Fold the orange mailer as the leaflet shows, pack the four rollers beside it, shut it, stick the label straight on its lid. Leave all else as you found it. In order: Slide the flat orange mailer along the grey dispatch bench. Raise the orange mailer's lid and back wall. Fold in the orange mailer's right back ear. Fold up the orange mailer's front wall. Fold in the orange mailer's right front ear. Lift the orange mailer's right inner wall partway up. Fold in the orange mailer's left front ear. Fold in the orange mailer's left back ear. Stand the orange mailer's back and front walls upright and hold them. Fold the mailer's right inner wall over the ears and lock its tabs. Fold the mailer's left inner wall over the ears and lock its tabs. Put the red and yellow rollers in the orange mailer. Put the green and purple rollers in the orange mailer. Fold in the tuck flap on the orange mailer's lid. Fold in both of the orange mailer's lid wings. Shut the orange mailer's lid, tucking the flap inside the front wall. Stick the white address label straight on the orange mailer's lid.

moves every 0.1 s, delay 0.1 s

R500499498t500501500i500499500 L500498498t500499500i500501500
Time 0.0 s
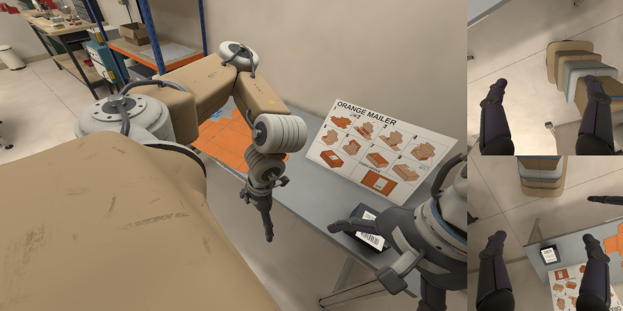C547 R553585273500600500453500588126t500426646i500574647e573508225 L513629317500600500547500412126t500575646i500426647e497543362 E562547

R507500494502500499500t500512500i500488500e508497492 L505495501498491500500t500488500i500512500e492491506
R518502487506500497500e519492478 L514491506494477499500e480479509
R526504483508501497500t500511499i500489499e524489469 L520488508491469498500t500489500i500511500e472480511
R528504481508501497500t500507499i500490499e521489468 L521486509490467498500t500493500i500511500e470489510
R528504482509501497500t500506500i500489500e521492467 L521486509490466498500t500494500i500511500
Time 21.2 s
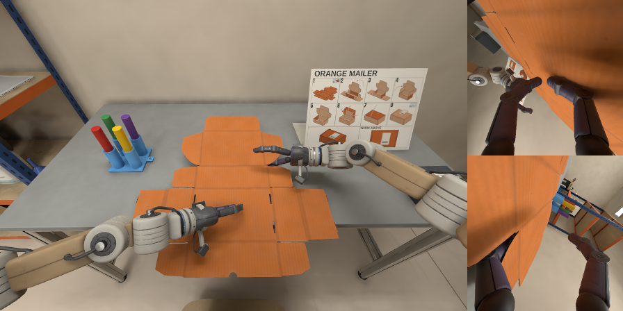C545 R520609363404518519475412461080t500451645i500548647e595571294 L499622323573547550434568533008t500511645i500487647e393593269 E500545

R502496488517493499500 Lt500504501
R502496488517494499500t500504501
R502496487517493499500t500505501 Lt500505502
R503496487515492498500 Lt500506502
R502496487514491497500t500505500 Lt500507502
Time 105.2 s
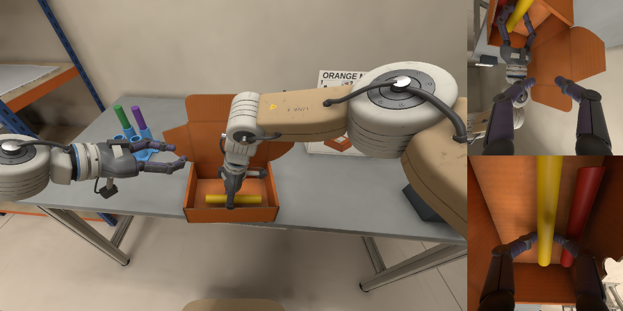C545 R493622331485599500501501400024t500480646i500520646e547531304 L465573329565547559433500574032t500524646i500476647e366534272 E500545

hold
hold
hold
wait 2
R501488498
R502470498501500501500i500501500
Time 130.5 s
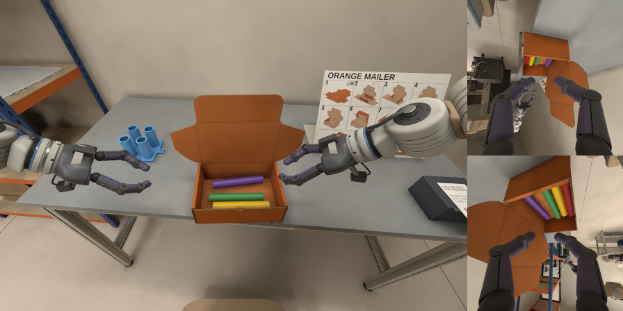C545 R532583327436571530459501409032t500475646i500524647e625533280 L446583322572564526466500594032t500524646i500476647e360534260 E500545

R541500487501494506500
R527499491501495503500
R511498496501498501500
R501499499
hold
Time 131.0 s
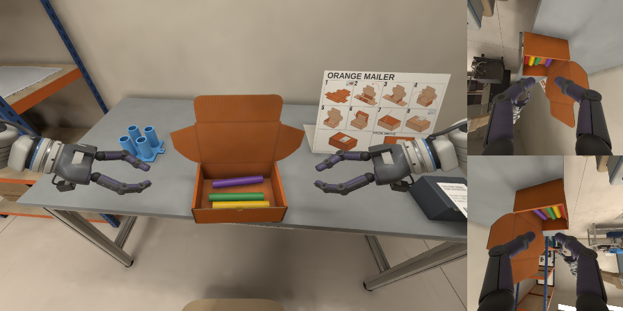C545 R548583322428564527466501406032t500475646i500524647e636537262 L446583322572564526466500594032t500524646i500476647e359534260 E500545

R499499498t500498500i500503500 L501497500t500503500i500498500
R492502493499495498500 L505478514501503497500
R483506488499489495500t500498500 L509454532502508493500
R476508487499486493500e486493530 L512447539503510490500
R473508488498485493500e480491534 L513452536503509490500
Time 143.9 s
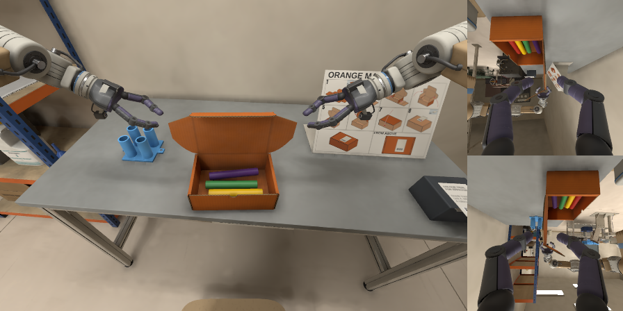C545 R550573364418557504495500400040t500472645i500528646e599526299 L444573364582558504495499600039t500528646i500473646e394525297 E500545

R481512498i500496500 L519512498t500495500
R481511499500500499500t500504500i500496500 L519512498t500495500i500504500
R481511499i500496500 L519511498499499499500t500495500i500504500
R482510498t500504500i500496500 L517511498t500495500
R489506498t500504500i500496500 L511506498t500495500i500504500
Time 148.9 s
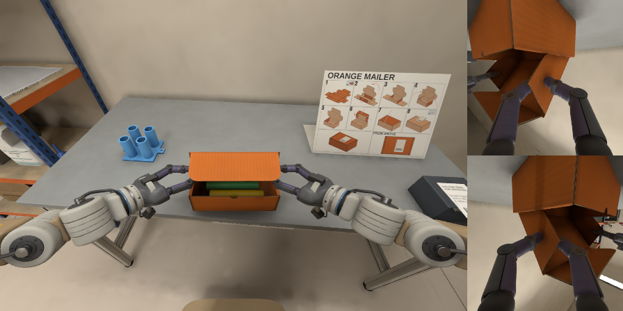C545 R526597337438528573424500435002t500489644i500507646e624573266 L469596337562528573423501564000t500505646i500489647e371567271 E500545

Rt500510496i500486492 L503500499501502501500t500490496i500520490
Rt500504498i500493497 Lt500495498i500509496
R497499498t500499500i500501500 L503499498t500501500i500499500
R497498498t500497500i500503500 L504499498t500503500i500497500
R498498497t500496500i500505500 L503500498t500504500i500496500
R499499497t500486501i500516500 L503500497t500514500i500488499
R500500497t500481501i500518500 L502500496t500528499i500478499
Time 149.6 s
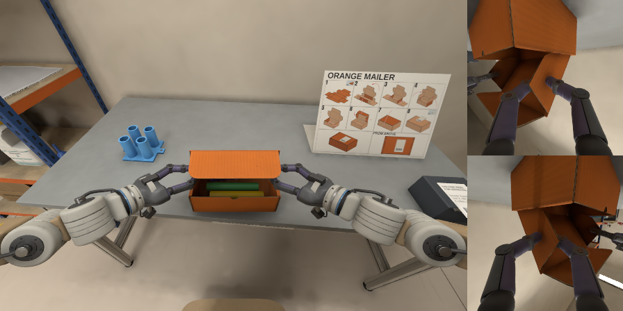C545 R526596336437528572425500434008t500486645i500510646e625573266 L469596336562528573424501565007t500509646i500486648e371567271 E500545

R501500495t500480500 L502500495501502500500t500539498i500470499
R501499494501498500500t500492500 L502500492501504500500i500478499
R500500485501496501500t500502500 L501501484502506499500t500512500
R499502475502493501500t500506501 L500502476503508499500t500500501e491496489
R502502474502490501500 L497501474502511500500t500496501i500499500
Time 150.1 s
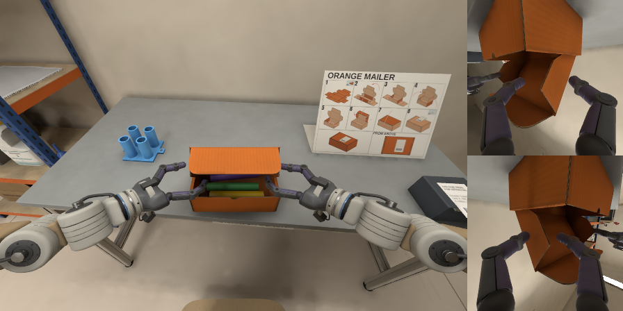C545 R526597332434527570427500432044t500467645i500528646e626572264 L470597332567527570428500569076t500549645i500457647e370567268 E500545

R506501480501488500500 L494500479500513501500
R511500486499486498500 L490500484499515502500
R516499491498484497500 L486500489498516504500
R520499493497483496500 L481499495497516505500
R522499494497482494500 L477498499497517505500
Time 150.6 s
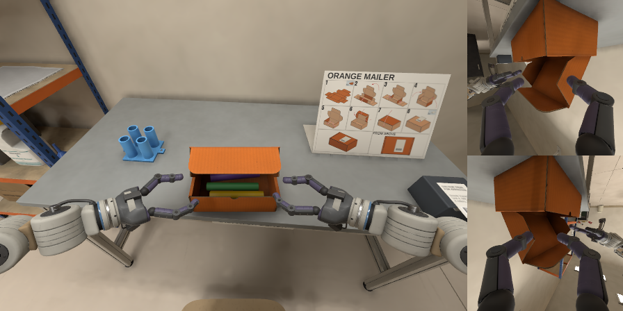C545 R530597322420528554445502417040t500471646i500528646e633563258 L467598321581529552446498584073t500545646i500456646e363558262 E500545

R521497500503482491500 L476492505499515508500
R519495509511481486500 L476484511502513512500
R517495515516480484500 L479479513504512514500
R515495518517480484500 L485478512505512514500
R513495520518480483500 L491478510505512514500
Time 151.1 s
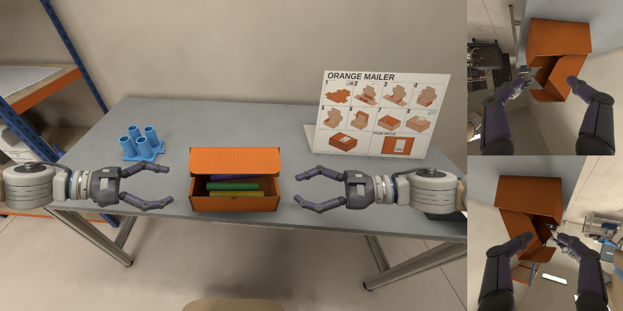C545 R541597324413541529478521405040t500471646i500528646e635553260 L454593324585543530471490595073t500545646i500456646e360547260 E500545

R511495522518480483500 L496479507505511514500
R510496524518481484500 L500479504505511514500
R510496527519481484500e482482534 L503478502505512514500
R507497533520482484500 L508479500503510513500e515477525
R503498541521482485500 L513479499500506511500
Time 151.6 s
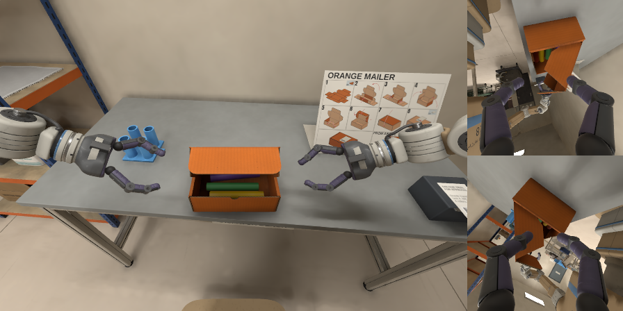C545 R547596337421559515524553419040t500471646i500528646e628547275 L452582327577562517497477597073t500545646i500456646e364537270 E500545

R497498547522482486500 L523479498498505510500
R491500549522482486500 L532479498496504509500
R482501542522482486500 L540479498496503509500
R474502531522483486500 L544482498497503509500
R464508524520483486500 L544487499497503508500
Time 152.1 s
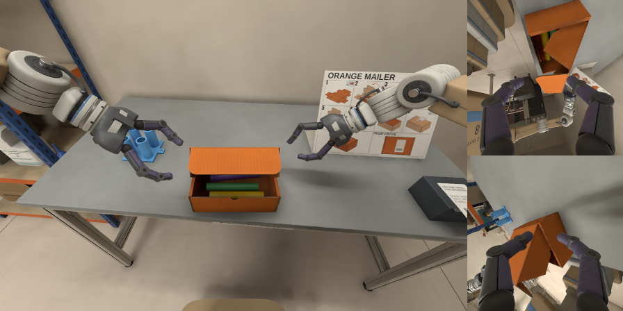C545 R545596361432572515562567459040t500471646i500528646e608537295 L466573326565575507510482598073t500545646i500456646e378525285 E500545

R453517521518483486500 L541492500497503507500
R452520517516484486500 L537496503499502505500
R458519512513487487500 L533499506500501502500
R464517505509491489500 L533500509501501500500
R469515497504496491500 L534502511502501499500e534497510
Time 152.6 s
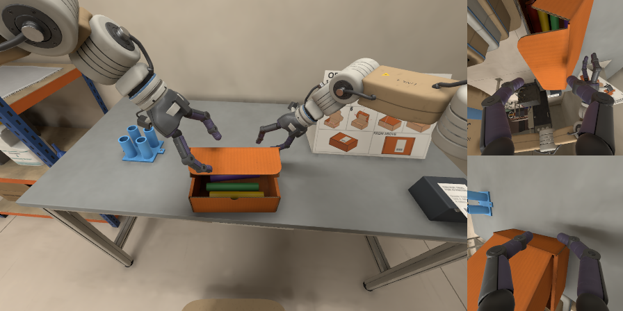C545 R523605372447582519584554502040t500471646i500528646e581535306 L488569328556583501517487598073t500545646i500456646e401516298 E500545

R474511489502499493500 L535506513502501499500
R479508483502500493500 L534508515
R487505486501500495500 L524506511501500500500
R495501493 L509502504
hold
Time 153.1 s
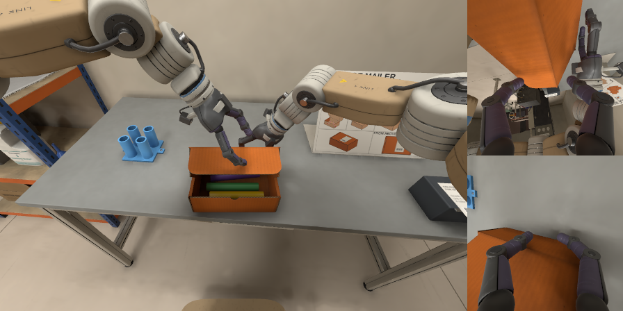C545 R511611368458588521591542508040t500471646i500528646e570535307 L505572335556583501519486597073t500545646i500456646e419516302 E500545

hold
hold
hold
hold
L499498500
hold
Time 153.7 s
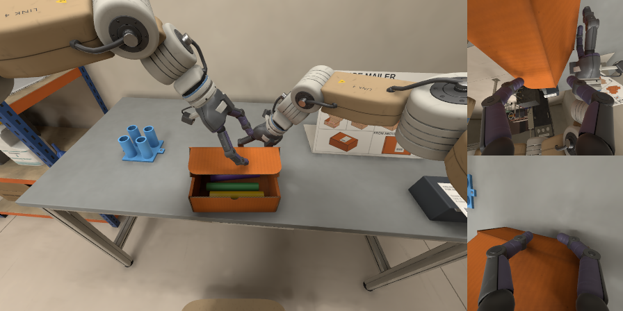C545 R510611368458588521591542508040t500471646i500528646e570535307 L505573336557582502518485597073t500545646i500456646e420516302 E500545

hold
L499506497501501500500
L499513496502502499500
L499515498502503500500
L500514500503503501500
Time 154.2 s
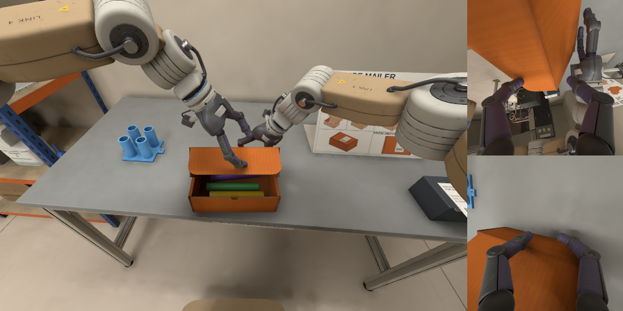C545 R510611368458588521591542508040t500471646i500528646e570535307 L505575336557582502520484597073t500545646i500456646e418518303 E500545

L501513502504503501500
L502514503504503501500
L501514505505503501500
L500512506505502501500
L500512505505501500500
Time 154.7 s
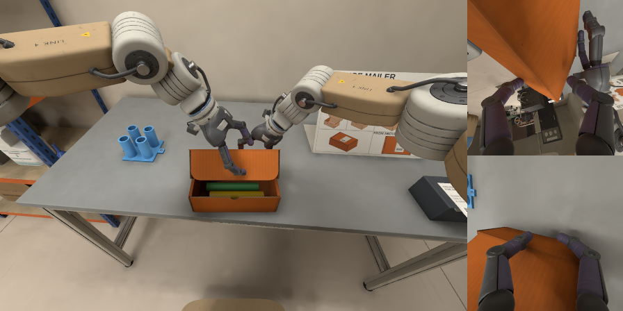C545 R510611368458588521591542508040t500471646i500528646e570535307 L505584338556583504526478594073t500545646i500455646e420521304 E500545

L501513503504500500500
L500514499503500500500
L500514495502500500500
L500515492i500502501
L499514491502499500500
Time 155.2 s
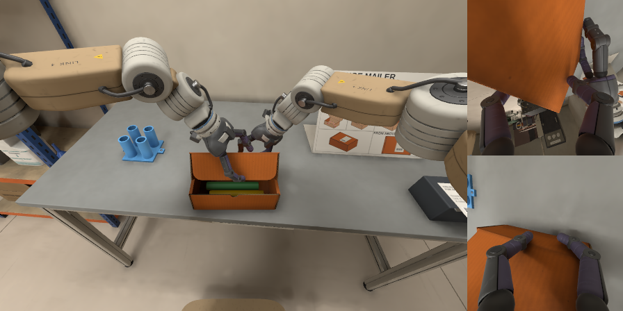C545 R510611368458588521591542508040t500471646i500528646e570535307 L506591339555583508527473592074t500545646i500454646e419526305 E500545

Ri500500501 L499515492
L500516493501500501500t500495501i500506500
Ri500499501 L499517493501500501500t500492500i500511499
L500515493500499500500
L502508492493495499500
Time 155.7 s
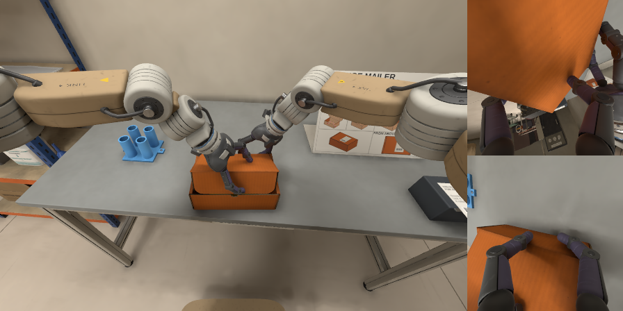C545 R510611368458588521591542508041t500471646i500529647e570535307 L505600335555583511527470592073t500544646i500455647e417531306 E500545

L504502490487492499500i500506500
L505501489485489499500i500503500
L505503490485487499500t500491500i500508500
L506505492486487499500t500495500i500504499
L506505494487486500500t500498500i500501500
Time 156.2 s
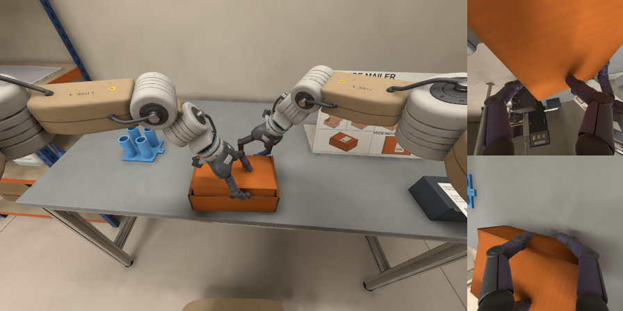C545 R510611368458588521591542508040t500471646i500527647e570535307 L507602331556583504510488599063t500542646i500463646e419535306 E500545

L506504496487485500500t500493500i500503500
L505504497488486500500t500502500i500492500
L503503497492492500500t500506500i500491500
Lt500509500
Lt500508501
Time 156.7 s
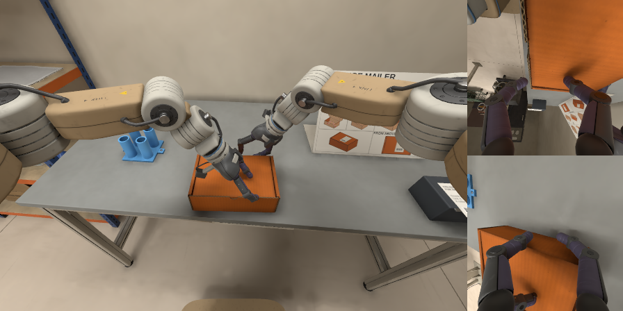C545 R510611368458588521591542508040t500471646i500527647e570535307 L510604330556583501487508599063t500540645i500460646e422538307 E500545

Lt500508501
R501497499 L500500500t500496501i500506500
R505489501499503500500 L499492499t500489501i500512501
R509480503499507501500 L499483498t500489500i500512500
R513476502500510502500 L498477495t500488500i500512500
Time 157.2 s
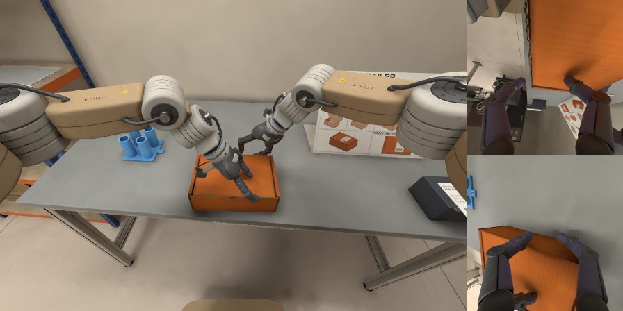C545 R511609368458588521591542506040t500471646i500527647e570534307 L510603330556583500487509599061t500538646i500461646e422538306 E500545

R517477500500513502500 L495477494t500487500i500512500e495486499
R525477498501519503500 L490478495t500488500i500512500e490485499
R532477497502524505500 L484480495t500487500i500512500
R540478496502526505500 L475481496t500494500i500512500
R545479495502526505500 L466481498t500495500i500507500
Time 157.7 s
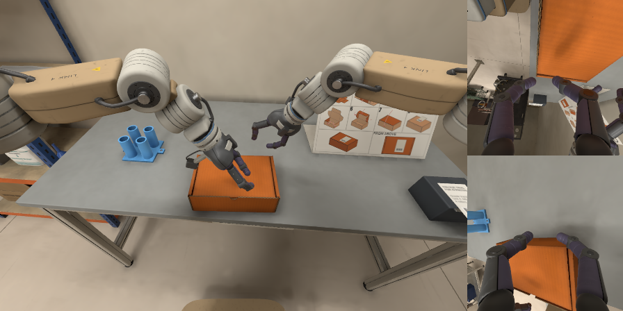C545 R523597369462585535585547478040t500471646i500527647e586529304 L506592328556583500486509599023t500518646i500479647e417531305 E500545

R547485494504522508500 L458483498t500497500i500505500
R549493493507517510500 L454484499500499499500t500496499i500504499
R550497492508514510500 L455488503503493496500t500489495i500516493
R550497492508515511500 L456492508505487493500t500496499i500506498
R548496492508515511500 L457494510507484491500t500492497i500512495
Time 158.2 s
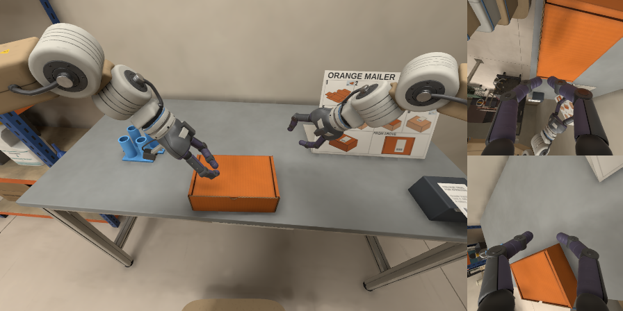C545 R550591367467575557563563454040t500471646i500527647e614533290 L483584328558581505482507598004t500510645i500490645e395529298 E500545

R549496492508514511500 L456495511507483491500t500504502i500495503
R549496492508514511500 L457495511507483491500t500504502e459511464
R550497493509515510500 L460495510507484492500
R548497493509515510500 L476496505504490495500
R549497493509515511500 Lt500501500
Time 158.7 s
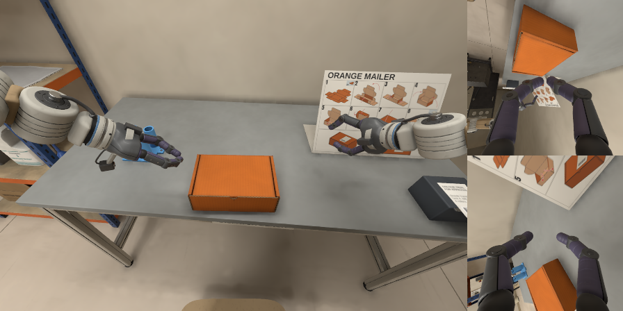C545 R577589364472558576534580451040t500471646i500527647e633541268 L461581336564568534453500588005t500511646i500490646e371535280 E500545

R550497494509515511500 L500499500
R546497494508514510500
R527497495505508506500
hold
hold
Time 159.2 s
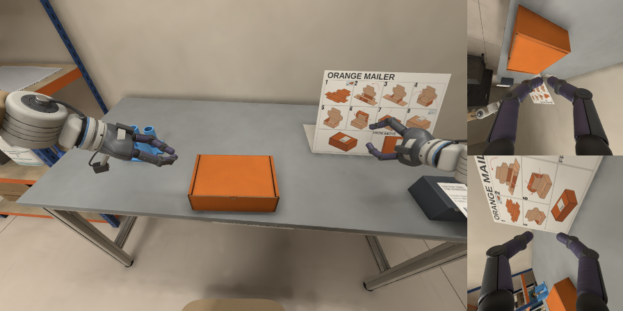C545 R601587362483543589508590458040t500471646i500527647e639543251 L459581336564567537450500587006t500512646i500489646e369536278 E500545

hold
hold
hold
R499498499
R498498500
hold
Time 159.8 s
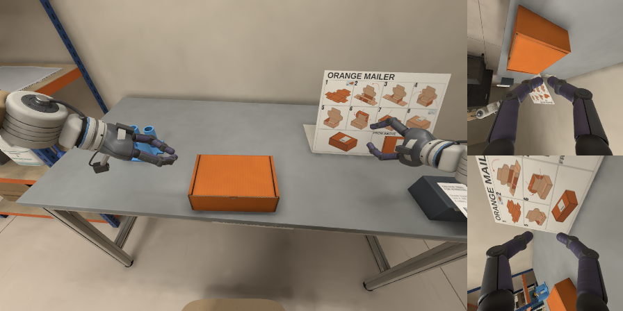C545 R601587362483543589508590458040t500471646i500527647e639543251 L459581336564567537450500587006t500512646i500489646e369536278 E500545

hold
hold
B497498497
B488493488
L501498498501500500500 B475487476
L502497496 B463481466
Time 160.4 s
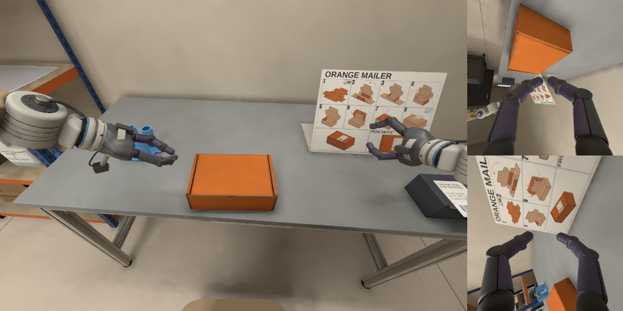C545 R601587362484543589508590458040t500471646i500527647e640543250 L459581336564567536450501587006t500512646i500489646e370536277 E500545

B455477458
B449474452
B449474452
B453476456
B459479462
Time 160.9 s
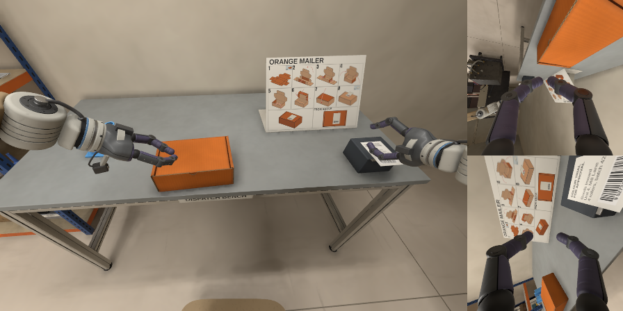C545 R601587362483542589508591458040t500471646i500527647e638543251 L458580336564567537450499587006t500512646i500489646e368536278 E500545

B471484472
B483491484
hold
hold
hold
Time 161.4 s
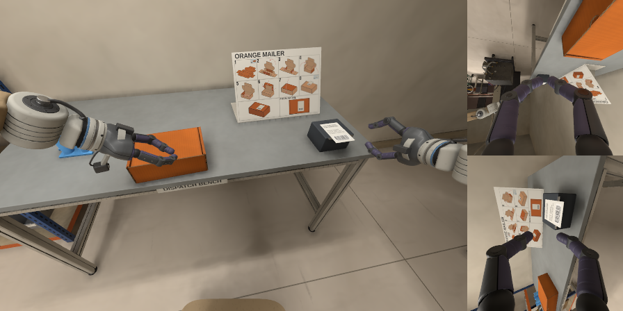C545 R600587363483543589508590458040t500471646i500527647e638543253 L458581337564567537450500587006t500512646i500489647e369536279 E500545

hold
hold
R500498498
hold
hold
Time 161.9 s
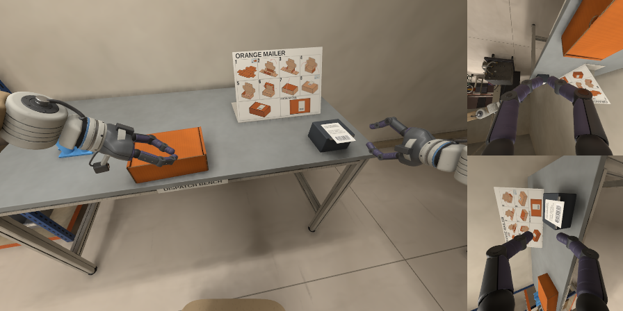C545 R601587362483543589508590458040t500471646i500527647e639543251 L459581337564567537450499587006t500512646i500489647e369536278 E500545

hold
hold
R500511507
R500523515
R500527518
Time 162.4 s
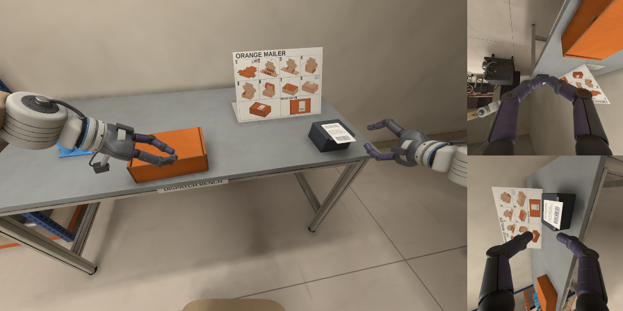C545 R601591365483543589508590458040t500471646i500527647e638544253 L459581337564567537450500587006t500512646i500489647e369536278 E500545

R500528518501499500500
R500528517
R500525515
R500515509
hold
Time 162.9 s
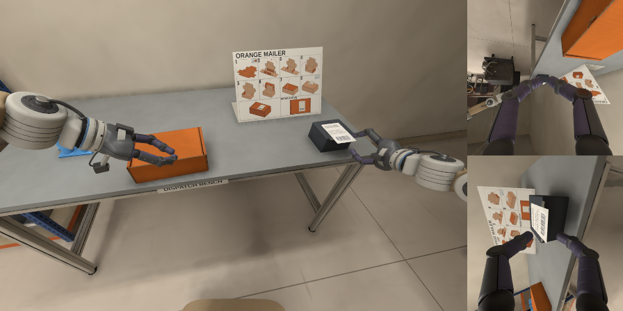C545 R601606374482542589508591458040t500471646i500527647e634551263 L459581336564567537450500587006t500512646i500489647e369536278 E500545

R499498499
hold
R499499501t500506500i500493500
R498501508
R497504515t500506500
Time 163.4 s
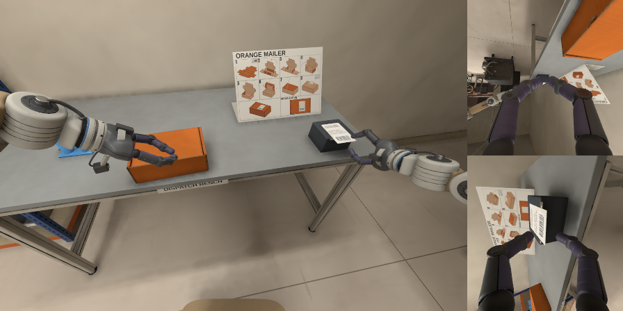C545 R601607375482542589508591459034t500474646i500525647e633552265 L459581336564567537450500587006t500512646i500489647e369536278 E500545

R496505519t500506500i500493499
R496505517t500506500i500493500
R497502510t500506500
R499499502t500506500i500494500
Rt500506500i500494500
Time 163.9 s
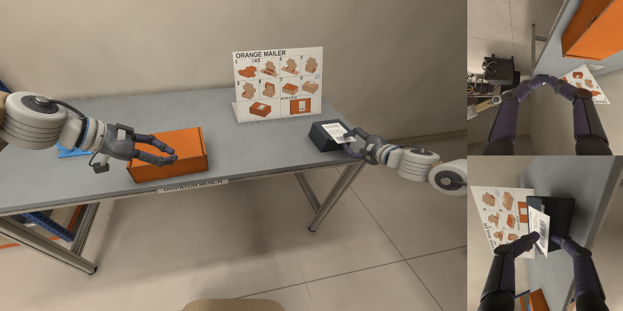C545 R600610383482542589508591459015t500483646i500515647e628555272 L459581336564567537450500587006t500512646i500489647e369536278 E500545

Rt500506500i500494500
Rt500506500i500494500
Rt500506500i500493500
Rt500506500
Rt500508496i500487494
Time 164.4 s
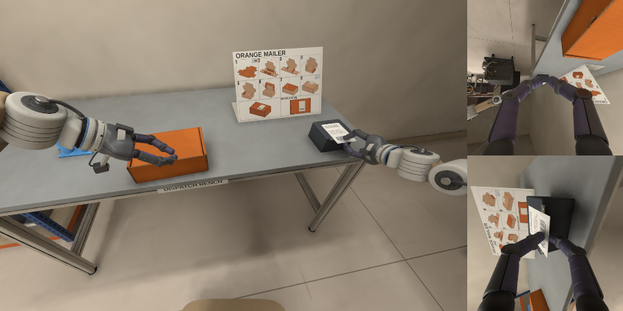C545 R600610383482542589508591459000t500492647i500508648e628555272 L459581336564567537450500587006t500512646i500489647e369536278 E500545

Rt500518489i500472482
Rt500526481i500461469
Rt500527482
R500498497i500462471
R501493494t500526484
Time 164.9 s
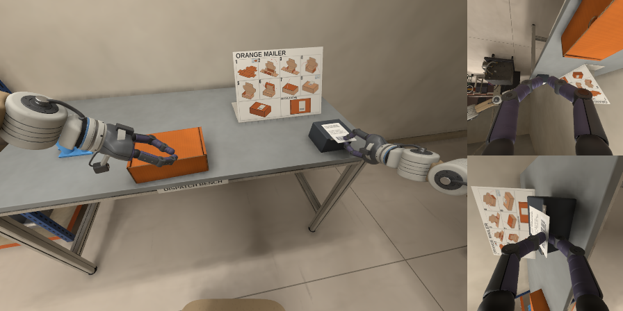C545 R600609384482542589508591459000t500495645i500505646e628555272 L459581336564567537450500587006t500512646i500489647e369536278 E500545

R501486489
R503480480
R503476477
R506472480
R509467484
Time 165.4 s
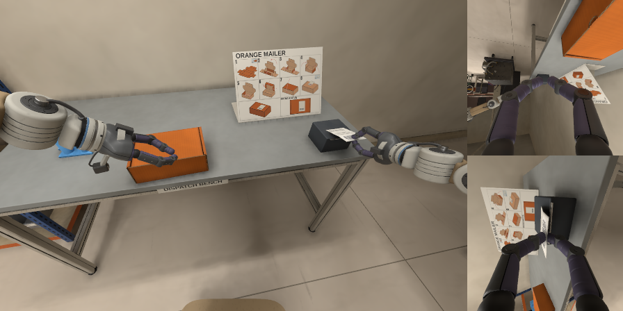C545 R601600376483542589508591459000t500495645i500505646e633551265 L459581336564567537450500587006t500512646i500489647e369536278 E500545

R516459487
R520457490
R514471494
R504489498
hold
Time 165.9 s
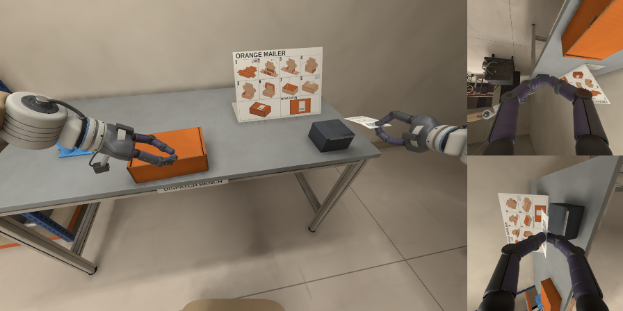C545 R609584371483542589508591459000t500495645i500505646e638543255 L459581337564567537450500587006t500512646i500489647e369536278 E500545

hold
hold
B500506498
B500515495
B501526492
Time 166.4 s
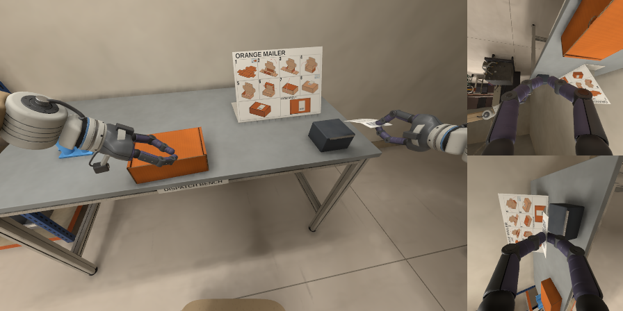C545 R608584371482542589508591459000t500495645i500505646e637543256 L458581336564567537450499587006t500512646i500489647e369536278 E500545

B502536489
B502545486
B502552484
B502559482
B503563481
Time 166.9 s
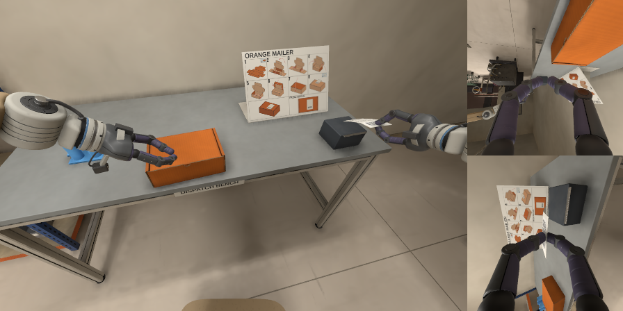C545 R608583371482542589508591459000t500495645i500505646e640543256 L458581337564567537450500587006t500512646i500489647e371536277 E500545

B503566480
B503566479
B503564480
B503560482
B502556483
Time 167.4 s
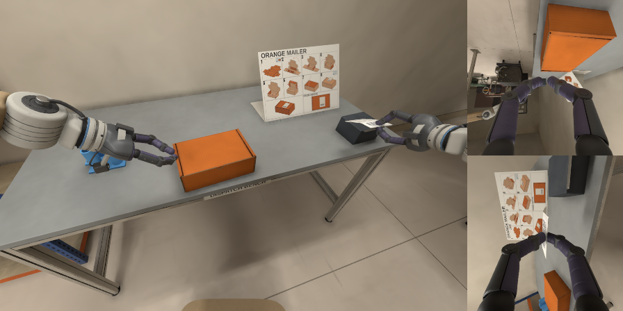C545 R609583371482542589508591459000t500495645i500505646e641543256 L459581337564567537450500587006t500512646i500489647e373536277 E500545

B502549485
B502540488
B501531490
B500520493
B500509497
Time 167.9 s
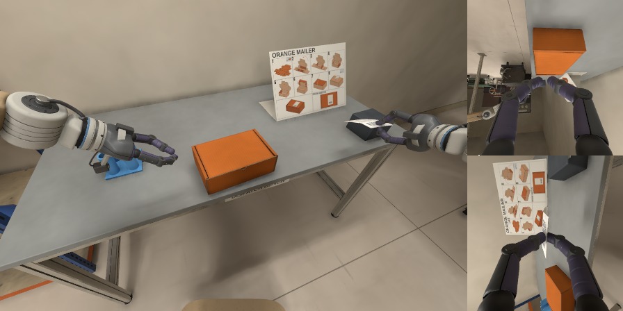C545 R609583371483542589509591459000t500495645i500505646e640543255 L459581337565567537450500587006t500512646i500489647e371536278 E500545

hold
hold
hold
hold
R476498498500499500500 L501500506t500504500i500496500
